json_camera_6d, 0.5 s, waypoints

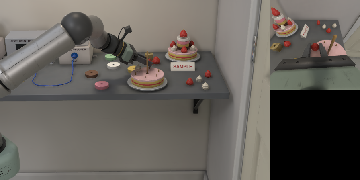R 54 -115 1759, 86 37 36, 19 42 -89, 28. Camera 733, -1 -90 -43
{"arm": {"position": [0.054, -0.115, 1.759], "rotation": [0.476, -0.830, -0.290, 0.192, 0.420, -0.887], "gripper": 0.028}}

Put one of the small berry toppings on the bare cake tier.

{"arm": {"position": [0.055, -0.101, 1.766], "rotation": [0.475, -0.831, -0.290, 0.192, 0.419, -0.887], "gripper": 0.028}}
